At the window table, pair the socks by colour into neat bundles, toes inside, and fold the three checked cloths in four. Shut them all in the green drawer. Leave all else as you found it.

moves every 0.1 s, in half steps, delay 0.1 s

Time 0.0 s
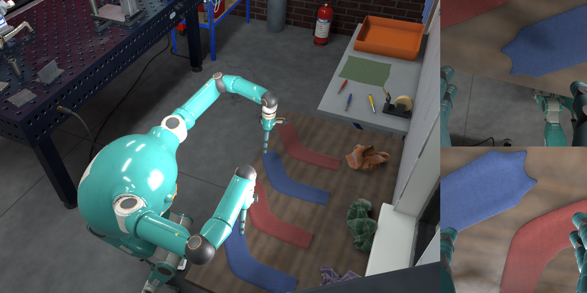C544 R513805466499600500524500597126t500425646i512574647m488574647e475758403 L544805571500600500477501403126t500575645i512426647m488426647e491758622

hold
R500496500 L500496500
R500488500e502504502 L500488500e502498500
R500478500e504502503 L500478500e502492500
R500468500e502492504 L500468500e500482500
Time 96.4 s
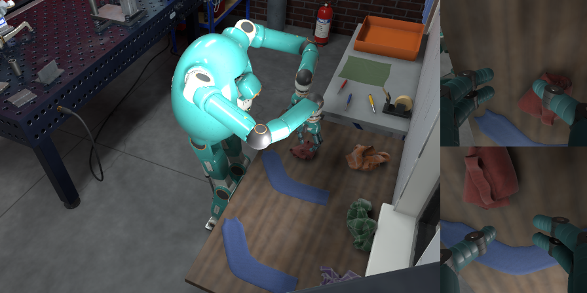C544 R585793547500600500568500426038t500473644i512528646m488528646e527735502 L581795593500600500586500448044t500531645i512469647m488470647e599743667

R509500445500530500500 L474496473500482500500
R509500445499530498500 L474496473500482500500
R509500445499532498500 L474496473500482500500
R508500443500532500500 L474498473500482500500
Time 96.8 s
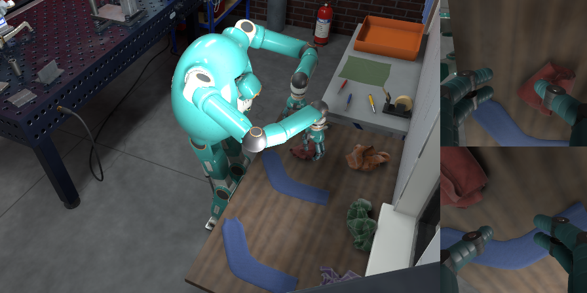C544 R587793535500600500549500413046t500468646i512530647m488531647e523734498 L576794587500600500592500460046t500532645i512469647m488469647e598744659

R511500444500532500500e490490489 L473498471500480500500e496492464
R510502447500530500500 L473500471500480500500e499480465
R510504451500530500500 L472502474500482500500e494488465
R510508460500532500500 L467506473500482500500
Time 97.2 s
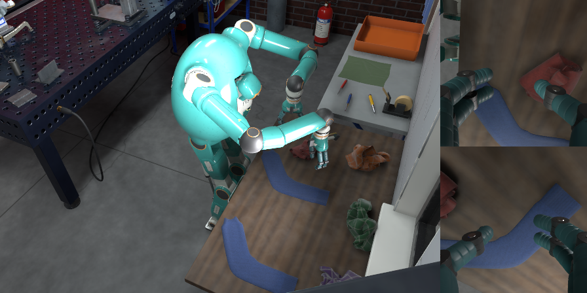C544 R589794523500600500527500404046t500468646i512530647m488531647e520733496 L570794581500600500597500474046t500532645i512469647m488469647e597743651

R510512464500532500500 L464512475500480500500
R509514467500530500500 L463514478500480500500
R511514468499530498500 L465514477500482500500
R511512468499532498500 L464514475498482501500
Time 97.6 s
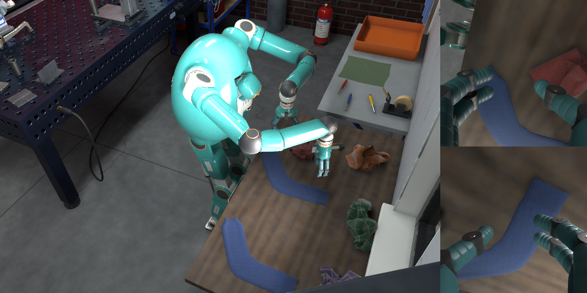C544 R591796515500600501503501400046t500468646i512530647m488531647e520734496 L562796575500600500599500489046t500532645i512469647m488469647e594744643

R511512468500530500500 L462514476498480501500
R510514466500530500500 L462514476500480500500
R510514466500532500500 L464514475500480500500
R509514467500532500500 L464512475500480500500
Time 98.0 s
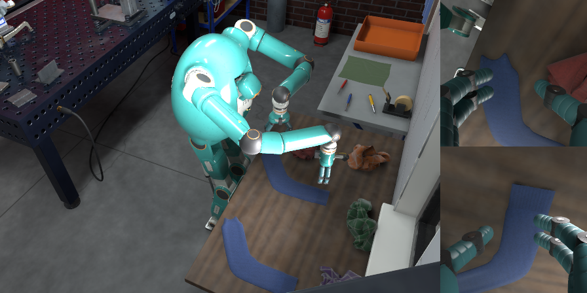C544 R594799508500600500479500402046t500468646i512530647m488531647e520735496 L554800570500600500600500504046t500532645i512469647m488469647e590748636

R510512469500530500500 L465512477500482500500
R508510474499524498500 L471510481500486500500
R505508482497518499500 L481508487500490500500
R502504490 L488504494499494498500
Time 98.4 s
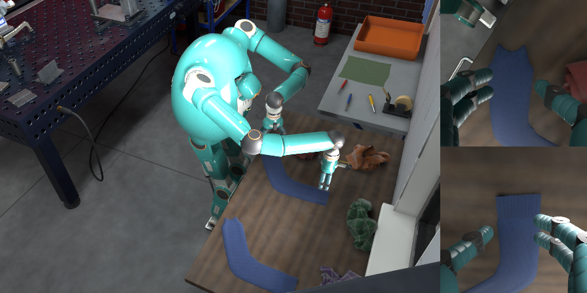C544 R596802502500600500460500408046t500468646i512530647m488531647e521737498 L547802565500600500599500516046t500532645i512469647m488469647e586751629

R501502497500502500500
L500500500
R500500500
R500502500 L500502500
R500510500 L502510499
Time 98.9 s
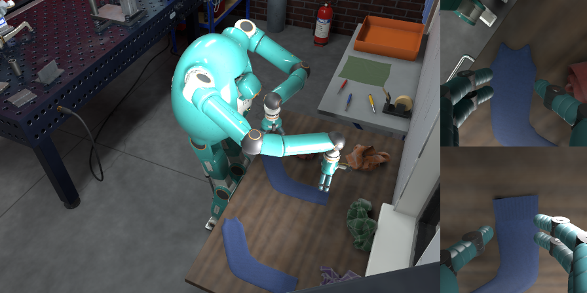C544 R596802501500600500457500410046t500468646i512530647m488531647e522737498 L546802564500600500598500518046t500532645i512469647m488469647e585751628

R500522500 L501522497
R500536500 L502536495
R498544501 L504544494
R498548501 L504548494
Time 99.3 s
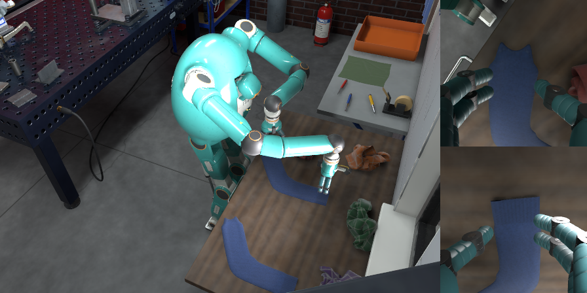C544 R596807501500600500457500409046t500468646i512530647m488531647e522739499 L547807564500600500598500518046t500532645i512469647m488469647e584753628

R497548499 L504548494498500501500
R499538498 L501536497
R500526500e504506503 L500524500
R500518500 L500518500
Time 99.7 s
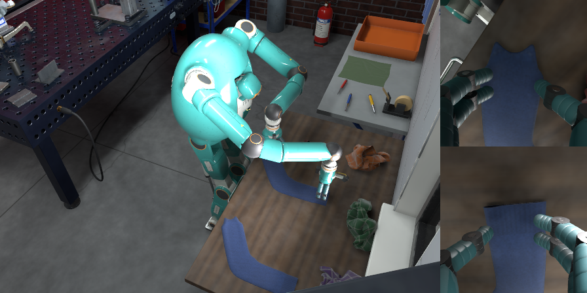C544 R595817501500600500458500409046t500468646i512530647m488531647e522744501 L547817563500600500598500517046t500532645i512469647m488469647e582757629

R500516500 L500518500
R500514500 L500514500
R500510500 L500510500
hold
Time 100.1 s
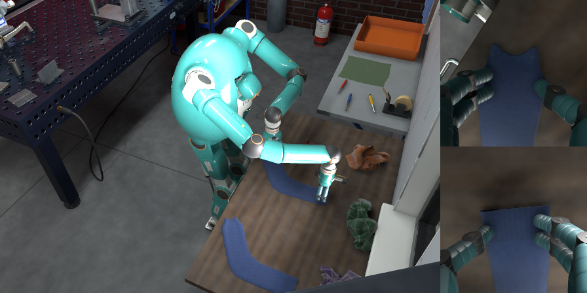C544 R595820501500600500458500409046t500468646i512530647m488531647e523745501 L547820563500600500598500518046t500532645i512469647m488469647e581759629

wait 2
Rm500500499
Ri500501500
Rt500503499i500498499m500497499 Lt500497500i500502500m500502500
Rt500508498i500494498m500494499 Lt500489498i500508499m500508499
Rt500513497i500490498m500490498 Lt500482495i500514497m500513497
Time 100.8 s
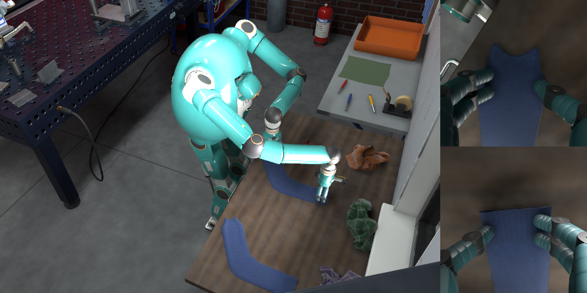C544 R595821501500600500458500409044t500469645i512530646m488530646e523745501 L547821563500600499598500517044t500531645i512470646m488470646e581759629

Rt500513497i500489498m500490498 Lt500483495i500514497m500514497
R502500499t500513497i500488498m500488498 Lt500488497i500511498m500511498
Rt500507499i500493499m500493499 Lt500497501i500505500m500505500
Rt500502500i500496500m500496500 L500500500t500501502i500501501m500501501
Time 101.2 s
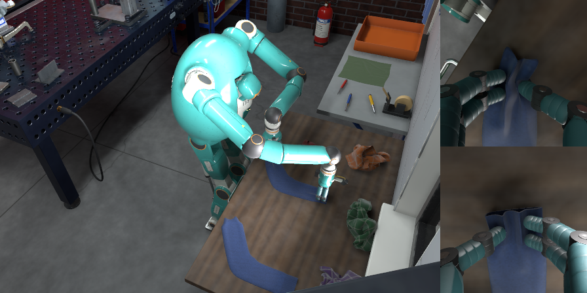C544 R595821501500600500458500409016t500484642i512517644m488518644e523746501 L547821563500600500598500518012t500513640i512484644m488484643e581759629

Rt500498502i500499501m500499501 Lt500507503i500496502m500496502
Ri500501502m500501502 Lt500510503i500492502m500492502
Rt500497502 Lt500511503i500491502m500491502
Li500491502m500491502
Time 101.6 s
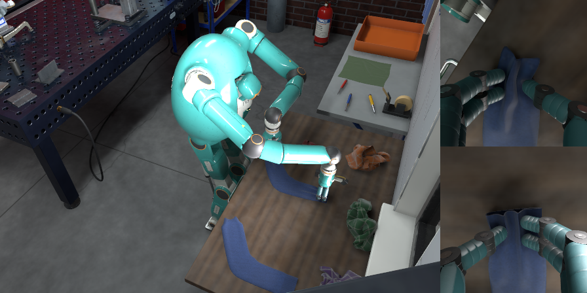C544 R595821501500600500458500409016t500484643i512516645m488517645e523745502 L547821563500600499598500517022t500520644i512481645m488481645e581759629

L500502500i500493502m500493502
Rt500498501i500501501m500501501 Lt500498500i500501500m500500501
Rt500497501i500503501m500503501 Lt500493498i500506499m500505499
Rt500495501i500505501m500505501 Lt500488497i500510498m500509498
